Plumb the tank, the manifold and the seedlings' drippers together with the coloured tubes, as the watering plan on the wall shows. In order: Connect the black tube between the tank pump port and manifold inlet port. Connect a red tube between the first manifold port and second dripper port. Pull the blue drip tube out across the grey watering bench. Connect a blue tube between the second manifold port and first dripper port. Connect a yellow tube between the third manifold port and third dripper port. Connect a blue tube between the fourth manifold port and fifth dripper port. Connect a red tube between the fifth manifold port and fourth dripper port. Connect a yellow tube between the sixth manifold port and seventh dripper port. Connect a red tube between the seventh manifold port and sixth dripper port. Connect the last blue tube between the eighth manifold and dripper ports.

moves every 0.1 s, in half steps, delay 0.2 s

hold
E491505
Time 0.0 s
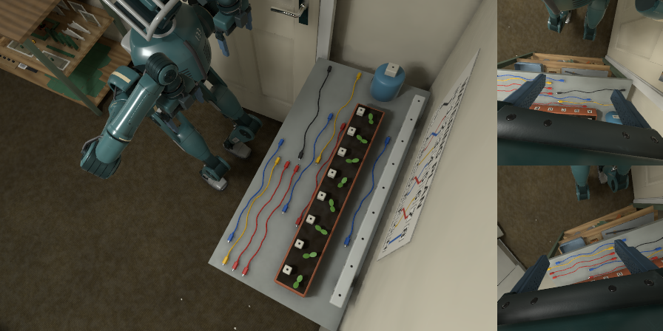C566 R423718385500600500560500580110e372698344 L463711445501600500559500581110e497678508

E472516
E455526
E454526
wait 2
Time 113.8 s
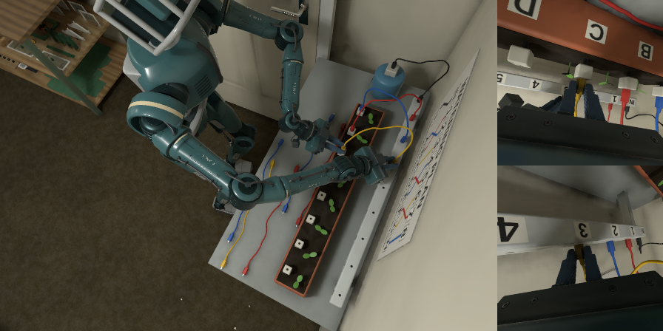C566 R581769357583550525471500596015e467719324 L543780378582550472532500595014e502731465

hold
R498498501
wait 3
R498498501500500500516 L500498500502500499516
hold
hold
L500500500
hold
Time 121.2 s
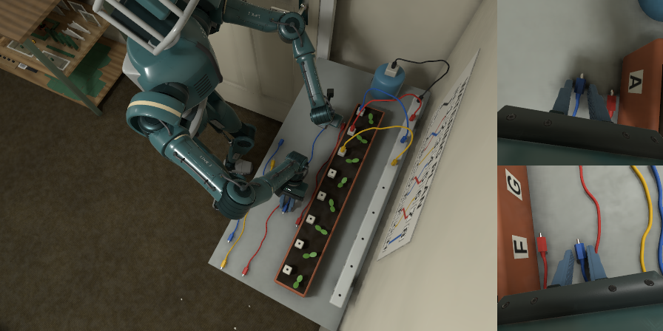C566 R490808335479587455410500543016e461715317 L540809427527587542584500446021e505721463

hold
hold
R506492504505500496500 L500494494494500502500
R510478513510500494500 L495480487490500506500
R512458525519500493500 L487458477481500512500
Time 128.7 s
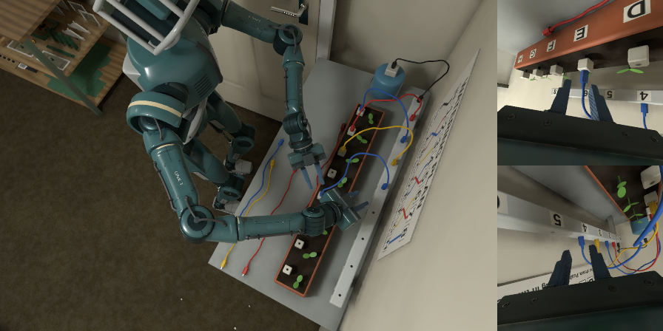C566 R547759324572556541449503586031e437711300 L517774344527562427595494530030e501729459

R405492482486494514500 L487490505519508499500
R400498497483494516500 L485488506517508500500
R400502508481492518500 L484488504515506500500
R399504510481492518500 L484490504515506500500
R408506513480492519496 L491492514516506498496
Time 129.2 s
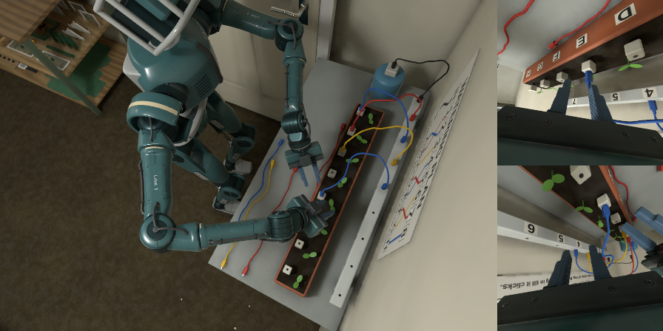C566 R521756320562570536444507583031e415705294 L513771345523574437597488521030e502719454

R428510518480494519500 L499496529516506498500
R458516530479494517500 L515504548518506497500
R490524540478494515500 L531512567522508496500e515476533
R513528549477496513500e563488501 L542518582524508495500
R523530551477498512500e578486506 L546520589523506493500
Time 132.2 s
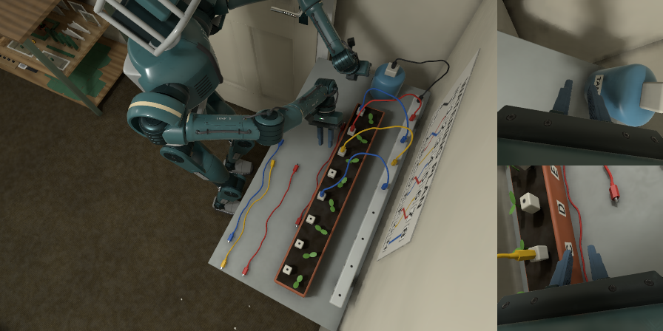C566 R531792387501582443416532544027e484716370 L572792464547583531584469455026e508706497

B500499500
B499496500
B497491500
B496486500
B494481500
B493477500
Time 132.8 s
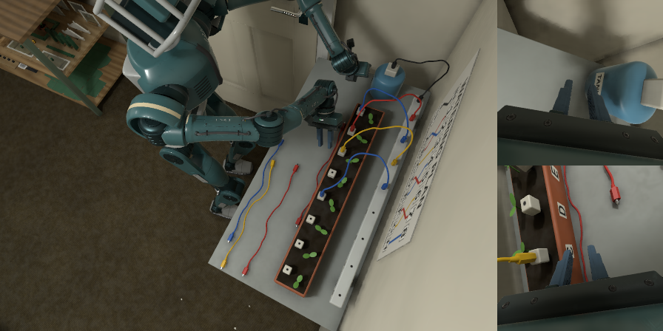C566 R530792386501582443416532544027e483716368 L571792462547583531584469455026e507706495

L500500500 B492473500
B492470501
B491468501
B490466500
B490465500
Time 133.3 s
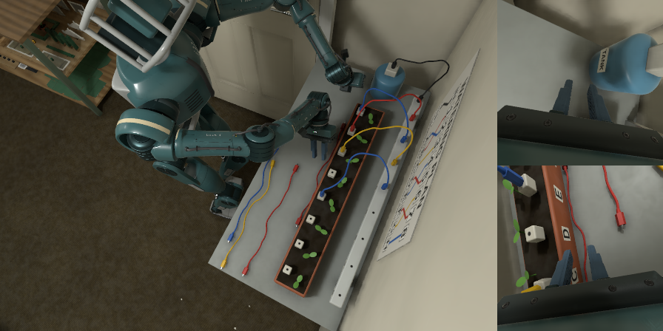C566 R524792374502582443416533544027e476716355 L565792450547583531584469455026e500706483

B490464500
B489464500
B489464500
B490465500
B491467501
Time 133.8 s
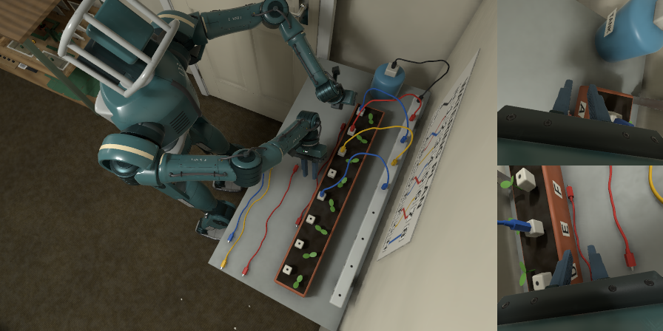C566 R513792354502582443416532544027e465716334 L554792430547583531584469455026e489706462

B491470501
B492473500
B493477500
B494480500
B496484500
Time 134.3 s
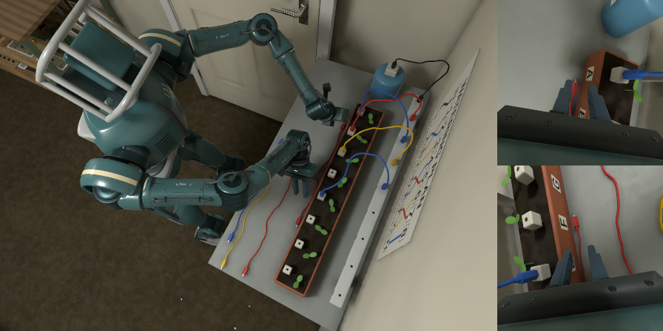C566 R505792340502582443416533544027e458716322 L546792416547583531584469455026e482706449

B497489500
B498494500
hold
hold
hold
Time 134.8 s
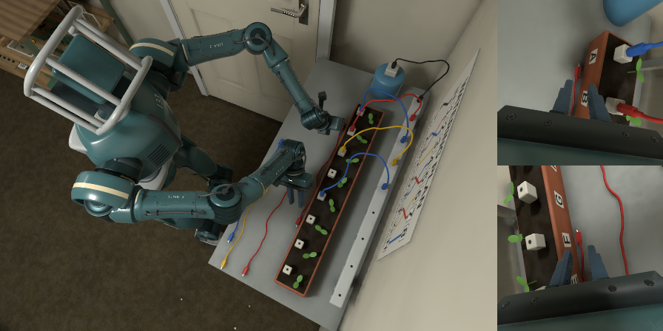C566 R501792332502582443416532544027e454716314 L542792409547583532584469455026e478706442

hold
hold
R502510493500500500489 L505510502501500502489
R505524485 L510524504501500504500
R510538477499502498500 L515542505502500506500
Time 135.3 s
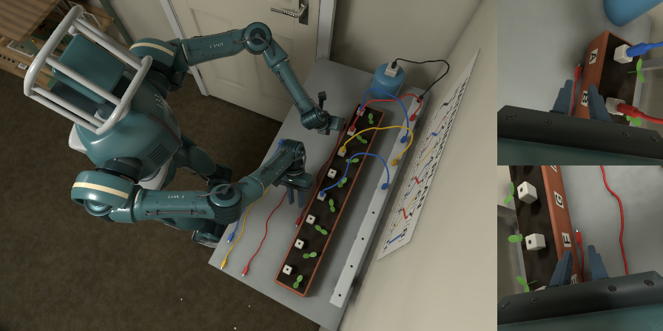C566 R501792333502582443416533544026e454716315 L542792409547583532584469455026e478706442

R511548474 L518550508504502505500
R509548479 L514548507504502505500
R506542489499500498500 L510540503
R505530496 L504530500
R501520497 L502520499
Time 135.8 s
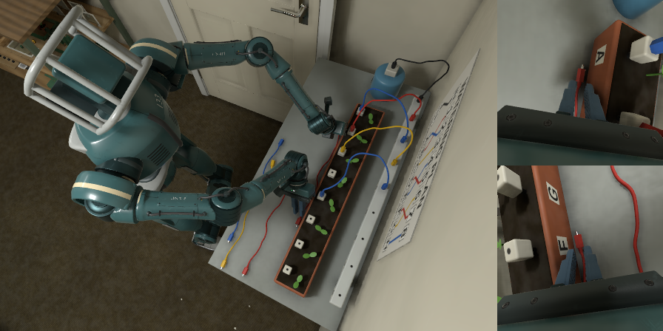C566 R503804327502582442417533545016e453723315 L546804411543584534585475454015e478715437

R498510501 L497520503
R495504504 L495512504
R488504509 L488500507
R481504512 L484498508e498502522
R481504512 L487500510
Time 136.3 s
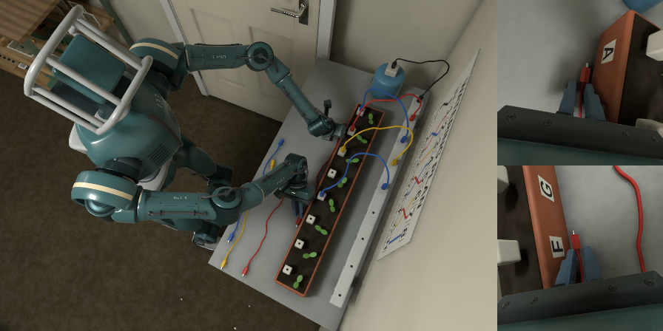C566 R503807326503581442417535545015e452726316 L546808411543584533585475454015e478719435

R484502508 L491500506
R490492506 L496488501
R495478504501500504511e505480496 L499474496501498502511
R501454508504500509500e507468497 L494454491503498507500
R500438517508498514500e509462496 L489438487505496513500
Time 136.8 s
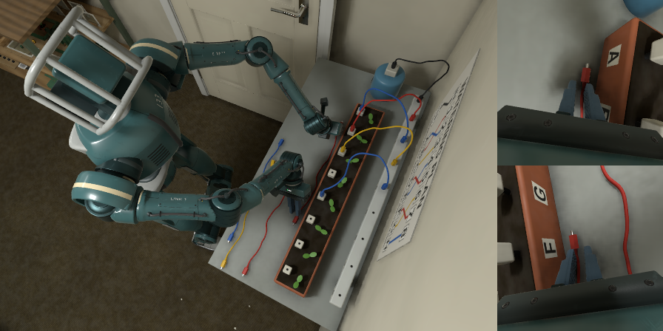C566 R500806329502582442417534545017e452725315 L543806413543584534585475454015e477718439

R497444519508498514500 L487442488505496513500
R496458517507500512500 L489458487506496510500
R499478509503500507500 L493478494
R501494502 L499492498501500502500
R499502503501500502500
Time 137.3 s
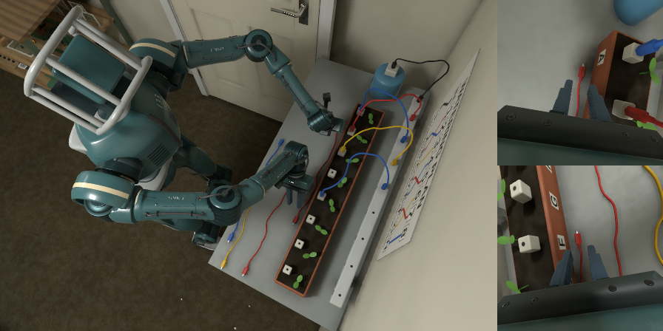C566 R500792333494585447414522545026e454717314 L540793410534585539588485456026e478711439

hold
R500500500 L500502500
hold
hold
R500508494499500498497 L503508503500500500497
